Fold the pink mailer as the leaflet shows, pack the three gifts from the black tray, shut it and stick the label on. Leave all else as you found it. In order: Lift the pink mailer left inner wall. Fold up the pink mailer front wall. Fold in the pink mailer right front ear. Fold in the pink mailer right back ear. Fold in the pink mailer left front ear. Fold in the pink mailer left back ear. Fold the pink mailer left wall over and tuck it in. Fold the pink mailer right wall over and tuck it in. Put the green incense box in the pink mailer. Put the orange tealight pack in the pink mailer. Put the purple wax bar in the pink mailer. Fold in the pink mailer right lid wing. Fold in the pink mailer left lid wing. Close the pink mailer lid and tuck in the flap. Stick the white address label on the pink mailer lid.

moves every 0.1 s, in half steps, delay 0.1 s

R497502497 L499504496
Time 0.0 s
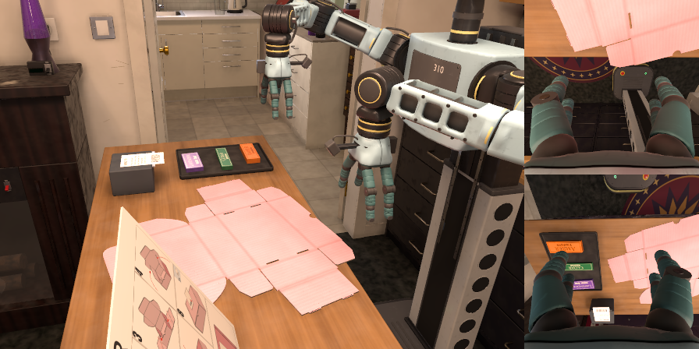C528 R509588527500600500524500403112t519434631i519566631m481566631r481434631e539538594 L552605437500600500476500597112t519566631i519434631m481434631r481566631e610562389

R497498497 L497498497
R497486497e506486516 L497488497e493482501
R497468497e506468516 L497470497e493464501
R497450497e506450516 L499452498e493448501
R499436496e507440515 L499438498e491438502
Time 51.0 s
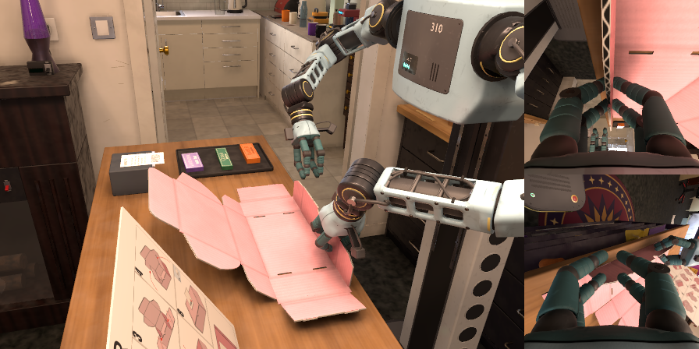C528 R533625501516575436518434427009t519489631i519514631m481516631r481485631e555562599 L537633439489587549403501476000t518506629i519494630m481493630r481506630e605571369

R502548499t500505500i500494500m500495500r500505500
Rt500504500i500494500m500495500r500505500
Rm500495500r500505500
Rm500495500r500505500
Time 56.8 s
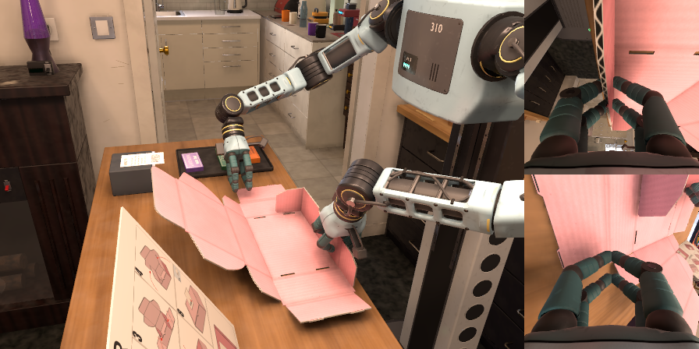C528 R487634499518574435520432429000t519494630i519505630m481506630r481494630e538576574 L538633439492586550403505476000t519507629i519494630m481494630r481506630e605571369

Rt500501499
Ri500498499
Rt500501500
Rt500497501i500503501m500503502r500498502 Lt500480489
R496506498t500498501i500502501
Rm500501502r500500501
Rt500501500i500500501m500499500r500502500
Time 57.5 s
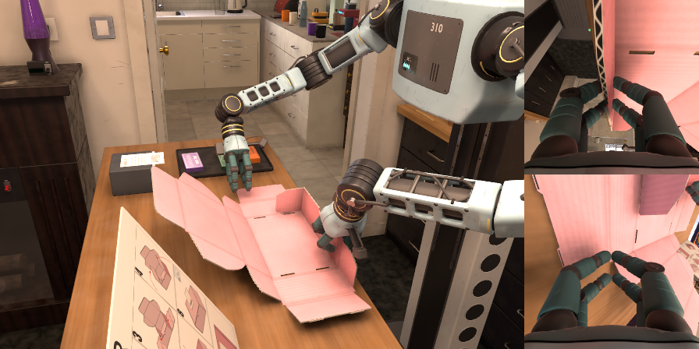C528 R487634499518574435520433429001t519491631i519508631m481509631r481491631e538576574 L539633439492586550403505476000t519507629i519494630m481494630r481506630e605571369

Rt500502500i500499500m500497500r500503500
Rt500501500i500499500m500498500r500501500
Rt500507496i500487493m500486493r500513493
Rt500517489i500473482m500473482r500527482
R481506490500500497500t500523485i500466473m500466473r500535473
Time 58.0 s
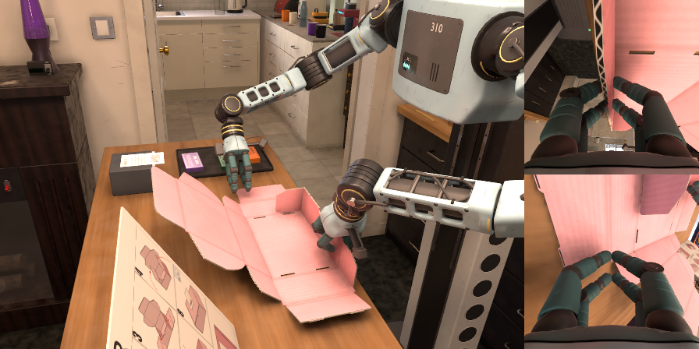C528 R487634499518574435520433429000t519494630i519505630m481506630r481495630e537576574 L539633439492586550403505476000t519507629i519494630m481494630r481506630e605571369

R448514476502500496500t500516490i500474481m500473481r500527481
R416520464503498495500t500509495i500483489m500482489r500518489
R397524454503498495500t500496502i500503502m500502501r500498501
R405522444503500495500t500496502r500497501
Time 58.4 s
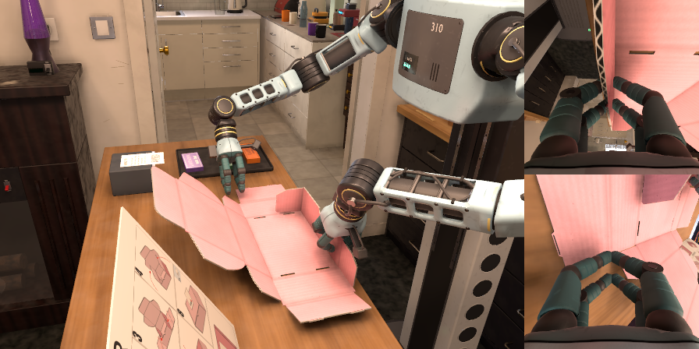C528 R479636496520574436519433429000t519494629i519505629m481505629r481495630e530576561 L539633439492586549403505476000t519507629i519494630m481494630r481506630e605571369

R426514432503500495500i500503502m500502501r500498501
R464508433507502489500
R507502447509502479500t500501500i500500501
R546500471509500477500i500499500m500499500r500501500
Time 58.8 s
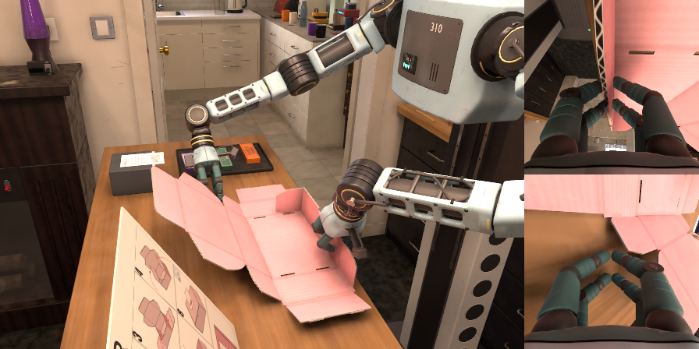C528 R469637486524573437516433428001t519491631i519508631m481508631r481492631e523570540 L538633439492586550403505476000t519507629i519494630m481494630r481506630e605571369

R576502496508500482500t500502498i500494496m500496497r500505497e535542602
R594502509503500492500t500512493i500480487m500480488r500520488e551550640
R602494505500500503500t500520487i500469477m500469477r500531477
R597486488495498510500t500518489i500472480m500472480r500529479
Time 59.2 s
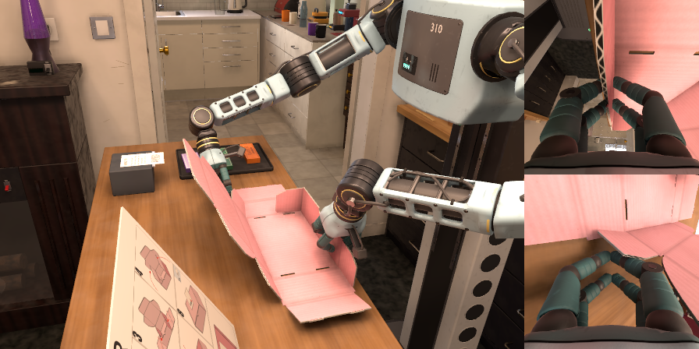C528 R479637485530574440510435425000t519493629i519504629m481506629r481494630e526575550 L538633439492586550403505476000t519507629i519494630m481494630r481506630e605571369

R588480464493498514500t500511494i500481488m500481488r500520487 Lt500480490m500537468r500468477
R572482446493498514500t500504498i500490494m500490494r500511494
R554490430t500498501i500500499m500500499r500501499
R537496423t500496501i500503500m500502500r500498500
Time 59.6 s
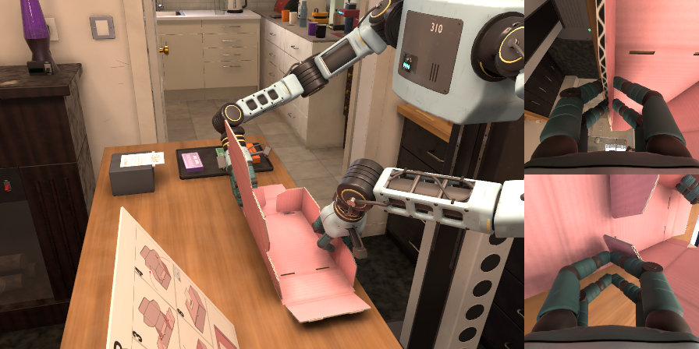C528 R493634482525575438514434426000t519493628i519504629m481505629r481495629e534579564 L539633439492586550403505476000t519507630i519494630m481494630r481506630e605571369

R521502419
R510506423t500499500i500499500m500501501r500502499
R498510433t500511495i500484491m500487492r500517490
R491512447t500521488i500472480m500474481r500529479
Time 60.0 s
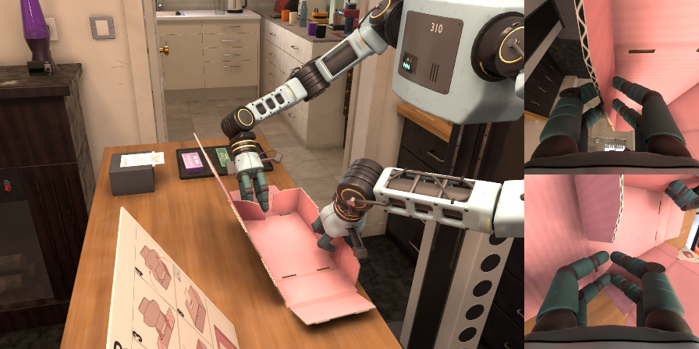C528 R499634469524574437516433427000t519490629i519505628m481506628r481492629e533581557 L538633439492587549403505475000t519506630i519494630m481494630r481507630e605571369

R490510467t500521487i500471478m500472478r500530476
Rt500514492i500480486m500481487r500522485
R494506492t500507496i500488493m500490493r500513492
Rt500501500i500498499m500499499r500504498
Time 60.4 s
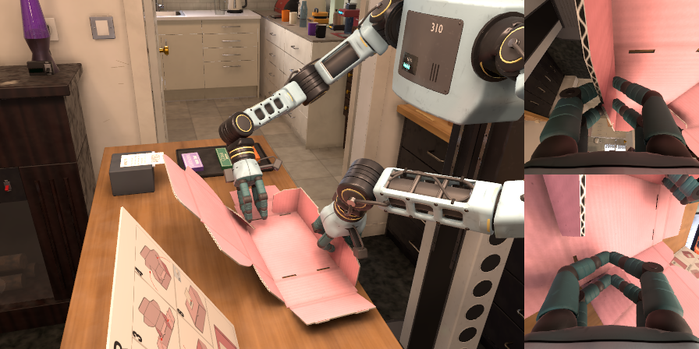C528 R498634464524574437516433427000t519493628i519503627m481504627r481494628e532581553 L538633439491587549403505475000t519506630i519494630m481494630r481507630e605571369

Rt500496502i500505502m500506502r500496501
hold
hold
Rt499507497i500490495m500490496r500509496
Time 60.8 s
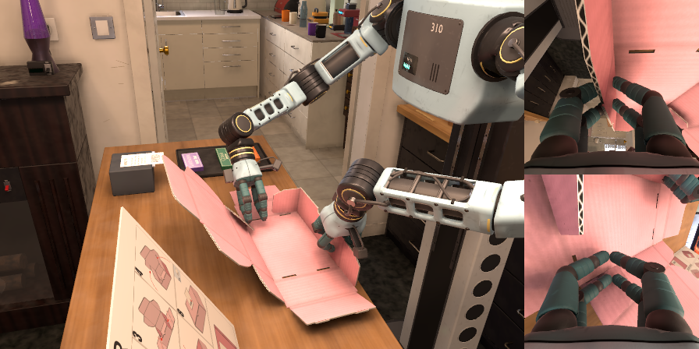C528 R498635464524574437516433427001t519489630i519506629m481509628r481492628e532581553 L538633439491587549403505475000t519506630i519494630m481494630r481507630e605571369

Rt499518491i500476485m500475485r500524486
Rt500522486i500470477m500468477r500531477
Rt500516490i500477483m500476483r500523483
Rt500509495i500486491m500484491r500515491
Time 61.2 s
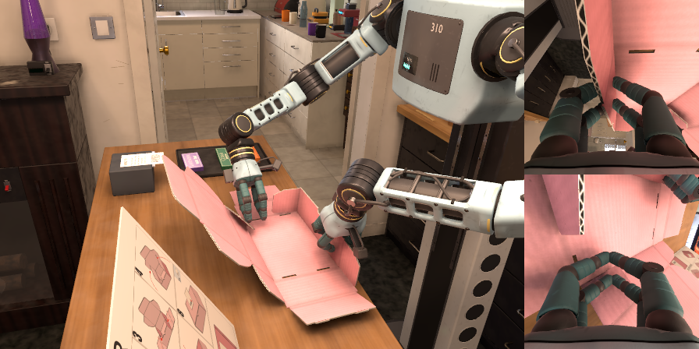C528 R498635464524574437516433427000t519493628i519502627m481505627r481496627e532581553 L538633439491587549403505475000t519506630i519494630m481494630r481507630e605571369

Rt500503499i500495497m500494497r500506497
Rt500496502i500504502m500503502r500496502
Rt500496502i500505502m500504502r500495502
hold
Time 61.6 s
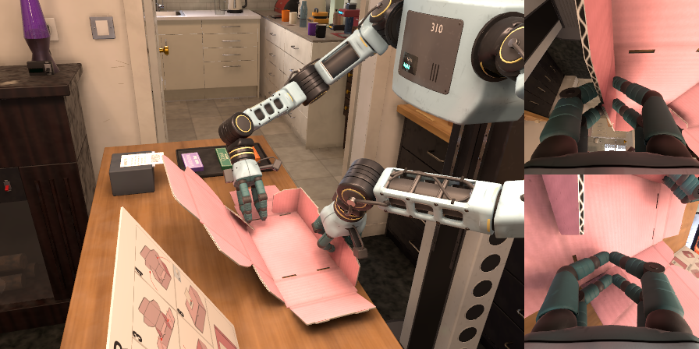C528 R498635464524574437516433427000t519490629i519505628m481508628r481494628e532581553 L538633439491587549403505475000t519506630i519494630m481494630r481507630e605571369

Rt500505498i500494497m500493496r500506497
Rt500516492i500479487m500478487r500521488
Rt500523486i500469477m500468476r500532477
Rt500518489i500475482m500473481r500526481
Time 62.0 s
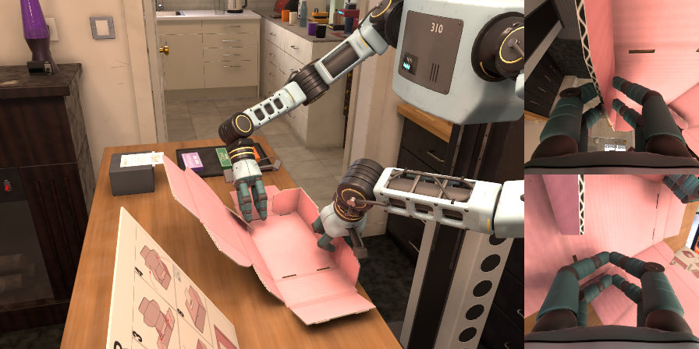C528 R498635464524574437516433427000t519493628i519502626m481505627r481496627e532581553 L538633439491587549403505475000t519506630i519494630m481494630r481507630e605571369

Rt500511494i500483489m500481488r500518488
Rt500505498i500492496m500490495r500509495
Rt500498501i500501501m500499500r500499500
Rt500496502i500506503m500504502r500495502 Li500536471r500468478
Ri500505502
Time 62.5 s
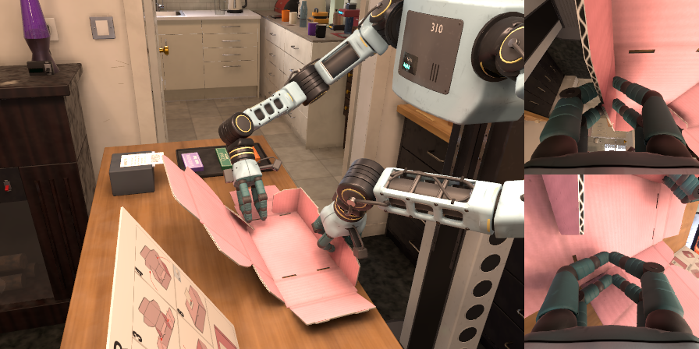C528 R498635464524574437516433427000t519490629i519504627m481507628r481494627e532581553 L538633439491587549403505475000t519506630i519494630m481494630r481507630e605571369

Rt500501499i500499499m500498498r500502499
Rt500513493i500482489m500482489r500518490
Rt500522487i500470478m500470478r500530479
Rt500518489i500474480m500473480r500527480
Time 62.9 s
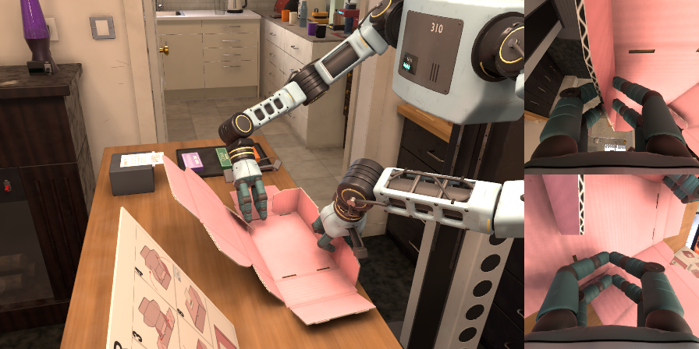C528 R498635464524574437516433427000t519492627i519502626m481506627r481495627e532581553 L538633439491587549403505475000t519506630i519494630m481494630r481507630e605571369

Rt500512494i500483489m500481488r500518488
Rt500505498i500492495m500490495r500510495
Rt500499501i500501500m500499500r500501500
Rt500495502i500506502m500504502r500495502
Ri500505503m500504502r500495502
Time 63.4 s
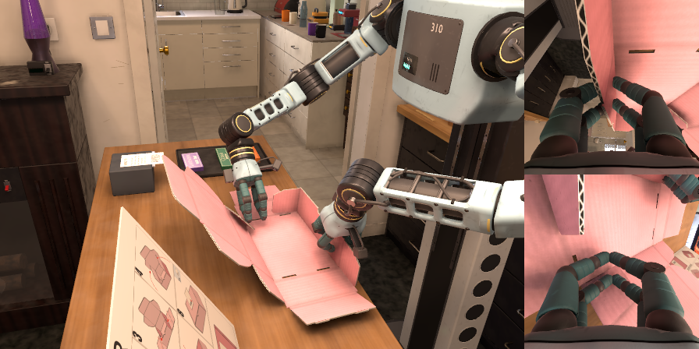C528 R498635464524574437516433427000t519490629i519505627m481508628r481494628e532581553 L538633439491587549403505475000t519506630i519494630m481494630r481507630e605571369

Rt500501500i500499500m500498499r500501499
Rt500513494i500482490m500482489r500517490
Rt500522487i500470478m500469478r500529479
Rt500518489i500474481m500473480r500526481
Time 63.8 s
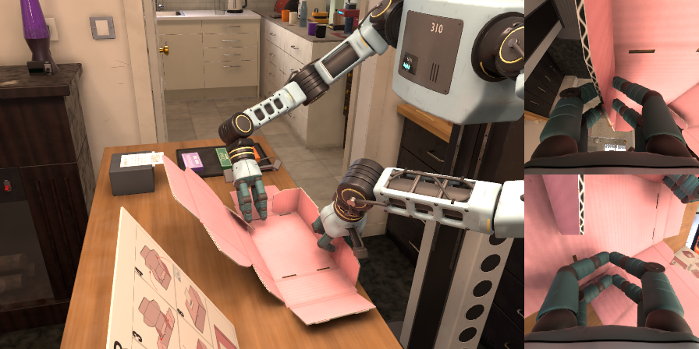C528 R498635464524574437516433427000t519492628i519502626m481506627r481496626e532581553 L538633439491587549403505475000t519506630i519494630m481494630r481507630e605571369

Rt500511494i500483489m500481488r500518489
Rt500505498i500492495m500490495r500509495
Rt500498501i500501500m500499500r500500501
Rt500495503i500506503m500505503r500495503
Rt500495502m500504502r500495502
Rt500502499i500497499m500497498r500502498
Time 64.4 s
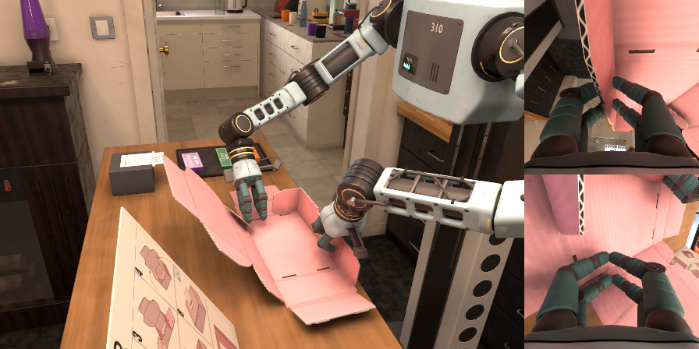C528 R498635464524574437516433427000t519490629i519505627m481508628r481494628e532581553 L538633439491587549403505475000t519506630i519494630m481494630r481507630e605571369

Rt500515493i500480489m500480488r500518489
Rt500524486i500469477m500468477r500530478
Rt500518489i500475481m500474481r500526482
Rt500511494i500484489m500482489r500517489
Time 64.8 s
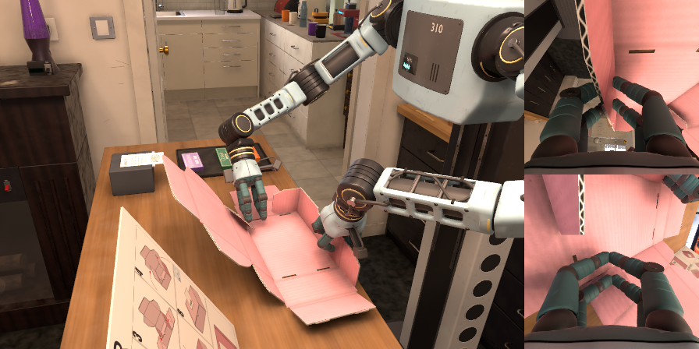C528 R498635464524574437516433427000t519492628i519502626m481505627r481495626e532581553 L538633439491587549403505475000t519506630i519494630m481494630r481507630e605571369

Rt500505498i500492496m500491495r500508496
Rt500498501i500502501m500501500r500499501
Rt500496502i500506502m500505502r500495502
Rr500495502
Rt500504499i500495498m500495498r500503498
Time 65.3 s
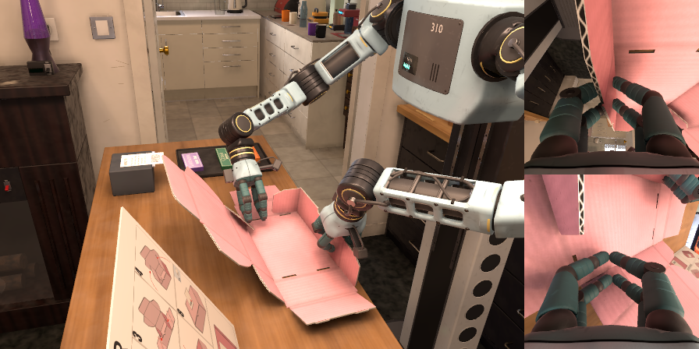C528 R498635464524574437516433427002t519489630i519507628m481509628r481493628e532581553 L538633439491587549403505475000t519506630i519494630m481494630r481507630e605571369

Rt500515493i500479488m500479488r500519489
R497504497t500520489i500472482m500472481r500527482
R504502505498496507500t500510494i500485490m500484489r500515490
R508500519496490514500t500492501i500508501m500506501r500493501
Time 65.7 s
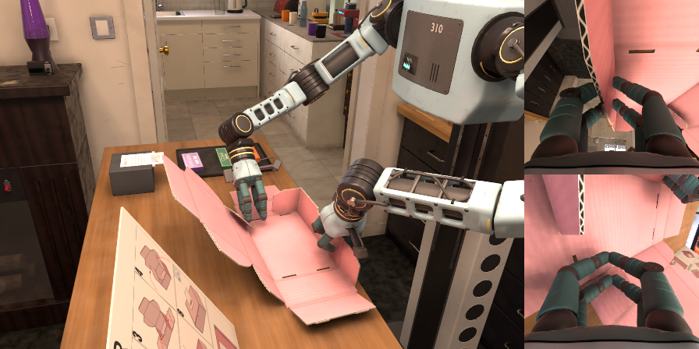C528 R498635464524574437516433427000t519492628i519502626m481506627r481496626e532581553 L538633439491587549403505475000t519506630i519494630m481494630r481507630e605571369

R503492550503490519500t500478503i500527504m500525504r500474505
R494482579510494521500t500477503i500529505m500527505r500472505
R496462588527498529500t500485501i500522503m500523503r500479503e506456600
R507442579542502537500t500496500i500509501m500510501r500491501
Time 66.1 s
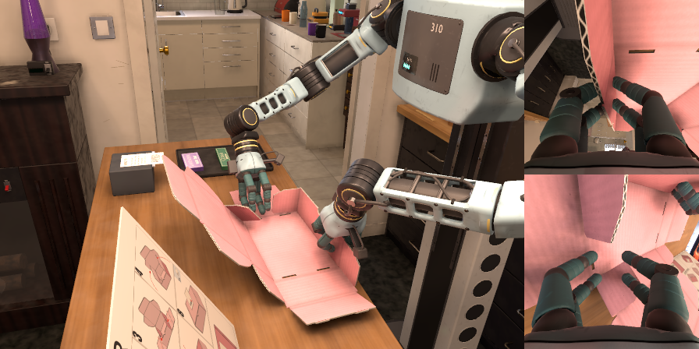C528 R498632475517579441527439425041t519470631i519527631m481529631r481471631e534579564 L538633439491587549403505475000t519506630i519494630m481494630r481507630e605571369

R525426539557502536500m500501500r500499500
R537422500563504528500t500502500i500499500m500498500
R530440480551506517500m500497500r500502500
R516466481532504510500r500502500
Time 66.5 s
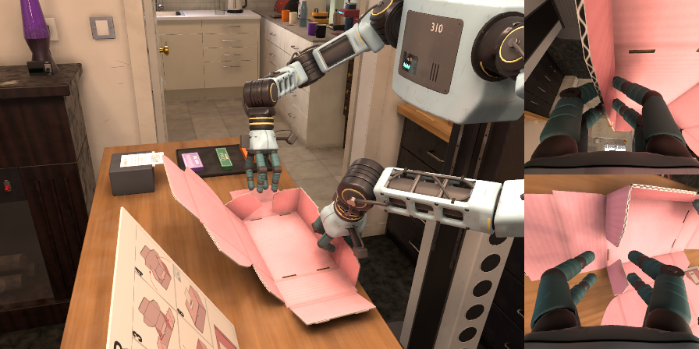C528 R503620479501595468534469411042t519471631i519529631m481531631r481470631e529572565 L539633439491587549403505475000t519506630i519494630m481494630r481507630e605571369

Rt500501500m500498500
Ri500499500
Rr500501500
R497502497t500501500m500499500r500501500
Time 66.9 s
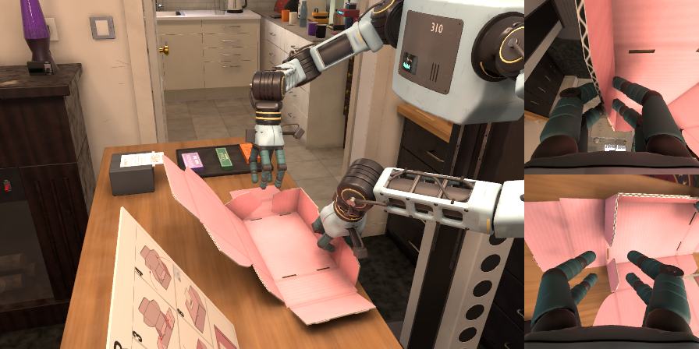C528 R503618479499596474534476409041t519472631i519528631m481529631r481471631e527571563 L538633439491587549403505475000t519506630i519494630m481494630r481507630e605571369

R495510494503500500500i500499500m500499500
R491522489504502499500m500498500r500502500
R487536485509502498500
R486544480510502497500r500501500
R485548479510500497500 Lt500481490i500536470m500537468
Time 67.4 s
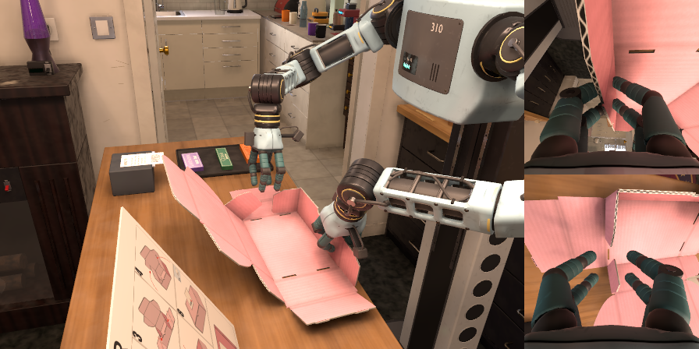C528 R503621478499597476533477408039t519472631i519528631m481528631r481472631e527572561 L538633439491587549403505475000t519506630i519494630m481494630r481507630e605571369

R485548479510500497500
R487542482509500498500
R490528488
hold
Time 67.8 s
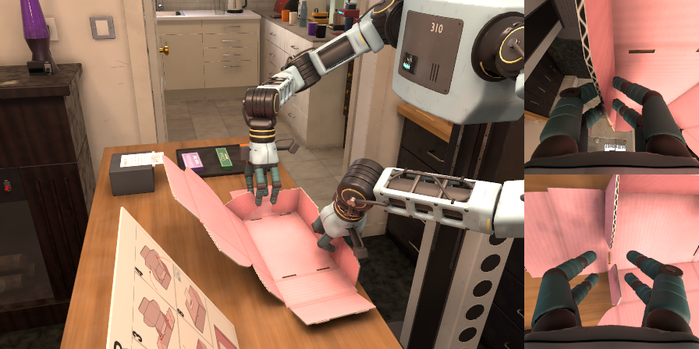C528 R501629475501598482533482407039t519472631i519528631m481527631r481473631e526573554 L538633439491587549403505475000t519506630i519494630m481494630r481507630e605571369

hold
hold
Rm500494500r500506500
Rm500489499r500510500
Rm500485496r500515496
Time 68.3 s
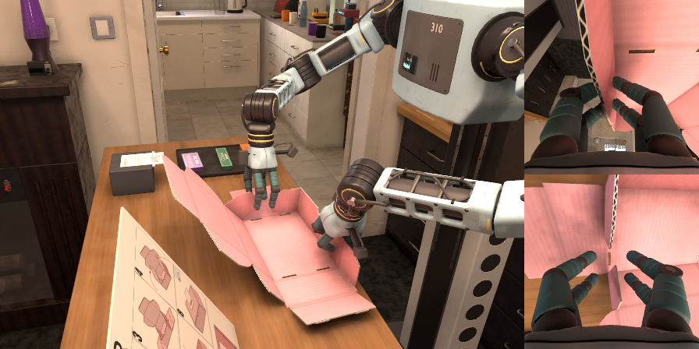C528 R500629475501598482533483407039t519472631i519528631m481524631r481475631e526573553 L538633439491587549403505475000t519506630i519494630m481494630r481507630e605571369

Rm500485495r500515495
Rm500485494r500515494
Rm500487495r500513495
Rm500489495r500511496
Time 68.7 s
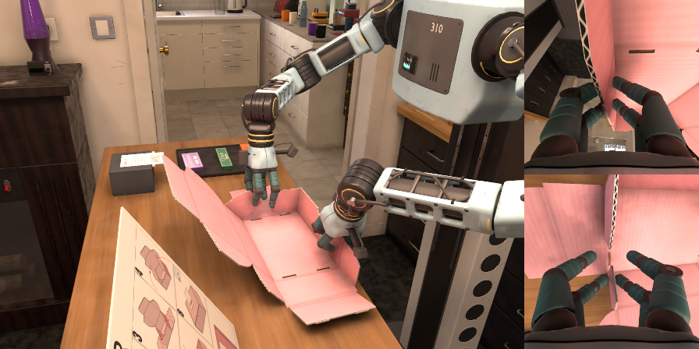C528 R500629475501598482533483407039t519472631i519528631m481508626r481492626e526573553 L538633439491587549403505475000t519506630i519494630m481494630r481507630e605571369

Rm500488494r500512495
Rr500512494
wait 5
R499504496
R506510498504500502500
R513514500508500503500
R518520500511500504500
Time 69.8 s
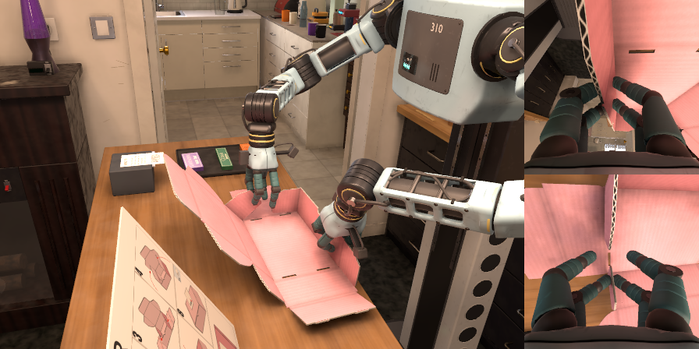C528 R501630475500599483533484407039t519472631i519528631m481507626r481493626e526574553 L538633439491587549403505475000t519506630i519494630m481494630r481507630e605571369

R518524500511502504500
R520528499511502504500
R517530499513502502500
R516532497513500502500
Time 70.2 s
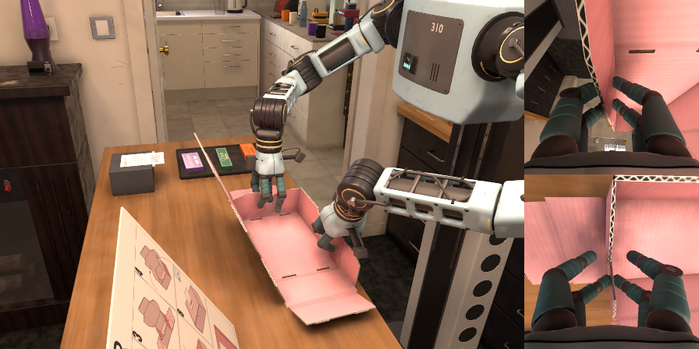C528 R505633476497599490532491406039t519472631i519528631m481507626r481493626e527575552 L539633439491587549403505475000t519506630i519494630m481494630r481507630e605571369

R510532497513500502500
R507526496
hold
R497510497
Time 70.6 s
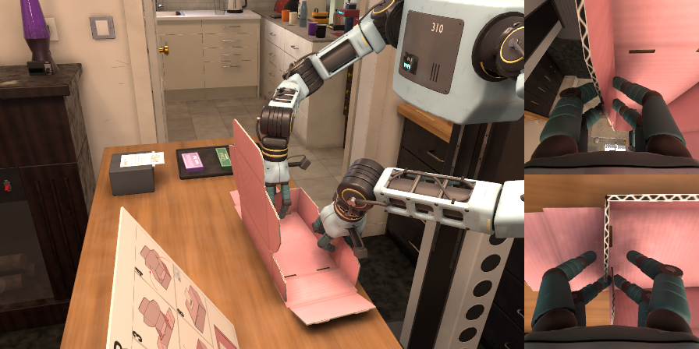C528 R507636476496600495532496405039t519472631i519528631m481507626r481493626e527576550 L539633439491587549403505475000t519506630i519494630m481494630r481507630e605571369

hold
hold
Rt500508500i500492500
Rt500515500i500489499
Rt500518498i500485496
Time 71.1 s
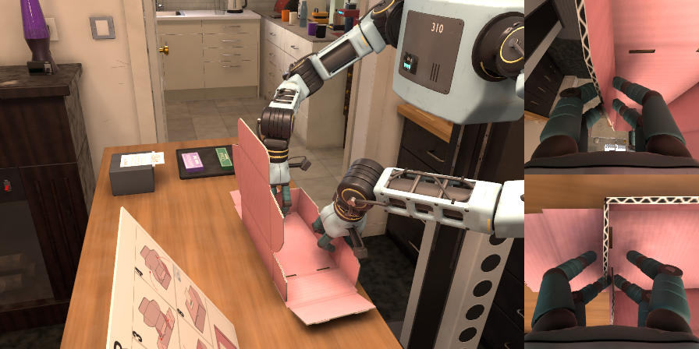C528 R507637476496600495532497405036t519474631i519526631m481507626r481493626e527576549 L539633439491587549403505475000t519506630i519494630m481494630r481507630e605571369

Rt500518496i500485495
Rt500517495i500486495
Ri500488496
Rt500512495i500488495
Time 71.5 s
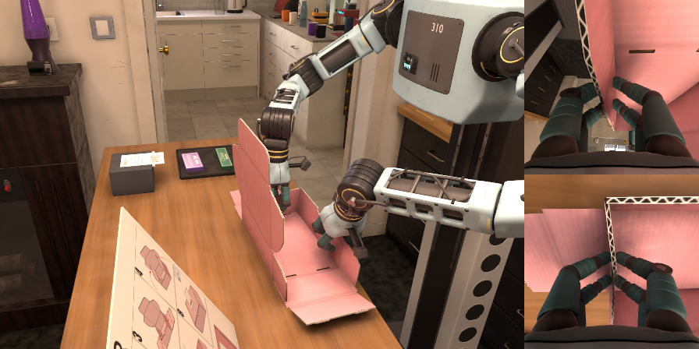C528 R507637476496600495532497405000t519495628i519511627m481507626r481493626e527576549 L539633439491587549403505475000t519506630i519494630m481494630r481507630e605571369

Rt500516492i500487494
hold
Rt500506497
Rt500508494
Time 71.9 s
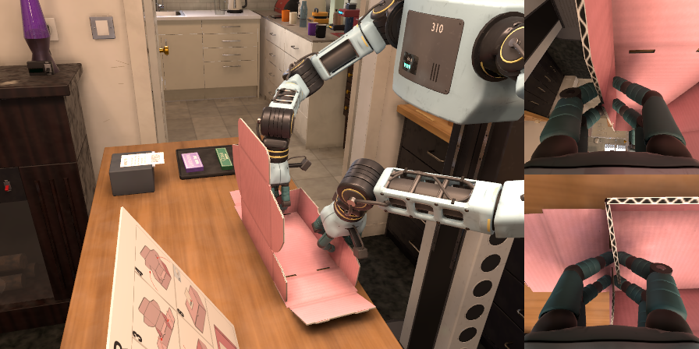C528 R507637476496600495533497405000t518499628i519512628m481507626r481493626e527576549 L539633439491587549403505475000t519506630i519494630m481494630r481507630e605571369

Rt500511491
Rt500516488
Rt501519486
Rt501521485
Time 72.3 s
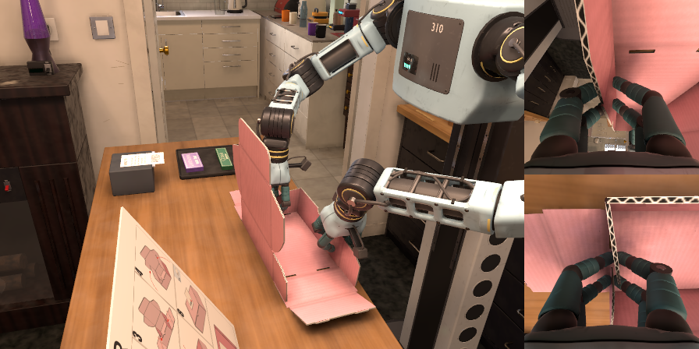C528 R507637476496600495533497405000t518499627i519512628m481507626r481493626e527576549 L539633439491587549403505475000t519506630i519494630m481494630r481507630e605571369

Li500536469m500537467r500469479
hold
R495504494503500500500
R495502491506500500500
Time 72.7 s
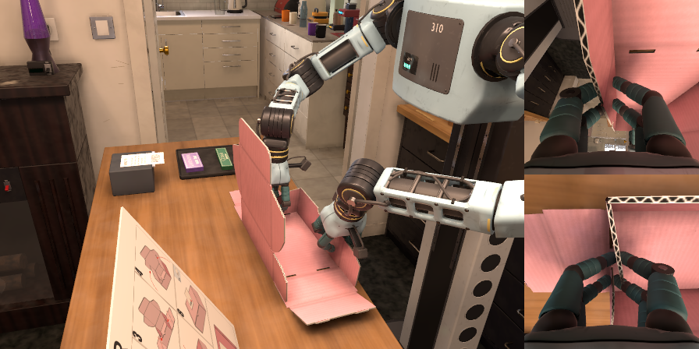C528 R507637476496600495533497406000t519501626i519514628m481507626r481493626e527576549 L539633439491587549403505475000t519506630i519494630m481494630r481507630e605571369

R494502490507502502500
hold
hold
hold
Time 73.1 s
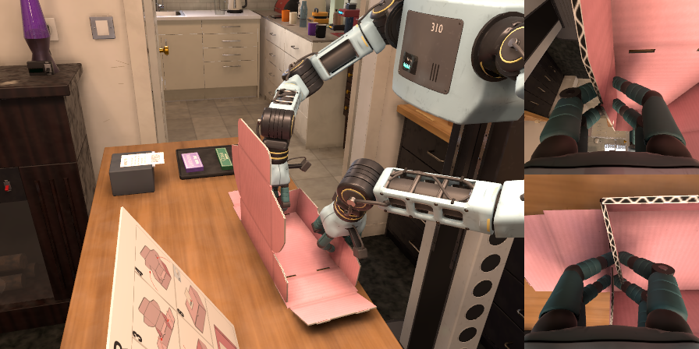C528 R506637475495600498532500405000t519501626i519515628m481507626r481493626e527576548 L538633439491587549403505475000t519506630i519494630m481494630r481507630e605571369

R498508494502500499500 Lt500486493i500530478m500530477r500475485
R498512494 L499504496t500495498i500511494m500511494r500491496
R498514494 L500490487500498503500t500501500i500499500m500499500r500501500
L502472477500494503500t500503500i500497500m500497500r500503500
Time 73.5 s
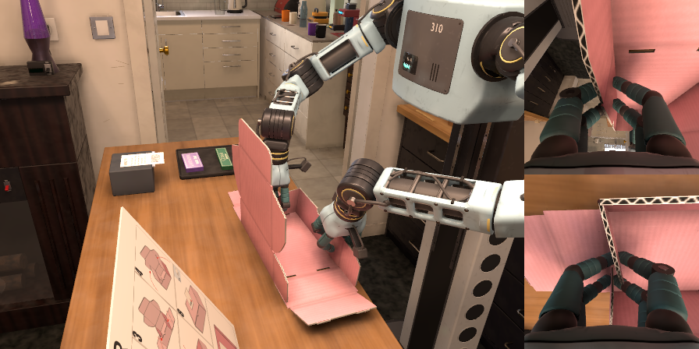C528 R506637475495600498533500405000t519501626i519515628m481507626r481493626e527576547 L538633439491587549403505475000t519507630i519493630m481494630r481508631e605571369

L504448465498488507500t500505500i500496500m500495500r500504500
L506434455500482506500t500508500i500492500m500491500r500507500
L515444450508466491500t500506501i500492500m500491500
L525460447516448473500i500495501m500495501
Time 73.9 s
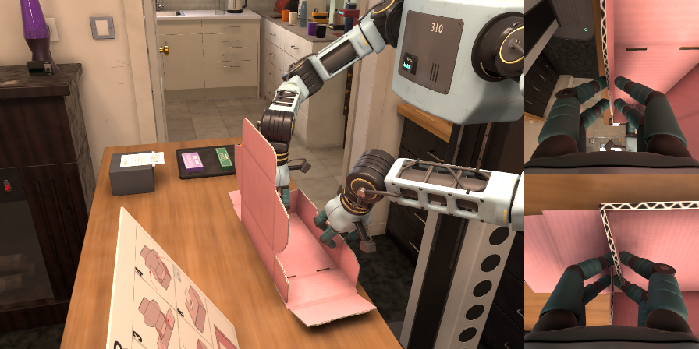C528 R506638475495600498532500405000t519502625i519516628m481507626r481493626e527576547 L539624434485587548405501468011t519514630i519487631m481487630r481514631e610562364

L533476446523434459500
L537484445526430454500t500501500
L539490443528428453500
L539492441528428453500
